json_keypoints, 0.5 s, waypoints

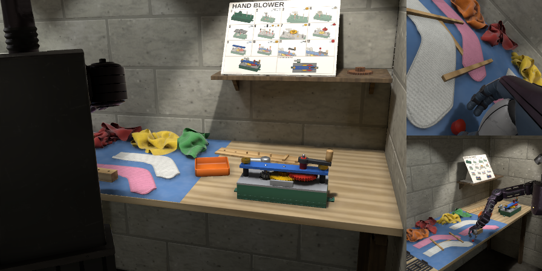R 564 -4 41, 0 0 -100, 87 -50 0, 30, tips 13 18 104, 20 61 106, 5 60 105, -8 34 55, -18 33 50. Base. Camera -917 -102 579, 92 -27 -29, -30 -95 -4
{"arm": {"points": [564.5, -4.0, 161.4, 542.3, 8.6, 41.5, 585.6, -16.4, 41.3], "thumb": [12.5, 18.0, 104.5], "index": [19.7, 60.8, 105.7], "middle": [5.2, 60.4, 105.2], "ring": [-8.2, 34.0, 55.3], "little": [-18.1, 32.8, 50.3]}, "base": [0.0, 0.0, 0.000]}

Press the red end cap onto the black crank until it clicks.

{"arm": {"points": [565.3, -5.1, 135.6, 542.9, 7.6, 15.7, 586.6, -17.6, 15.5], "thumb": [12.2, 17.9, 104.6], "index": [19.7, 61.0, 105.7], "middle": [5.2, 61.1, 105.7], "ring": [-8.2, 34.0, 54.4], "little": [-18.0, 32.8, 50.4]}, "base": [0.0, 0.2, 0.001]}
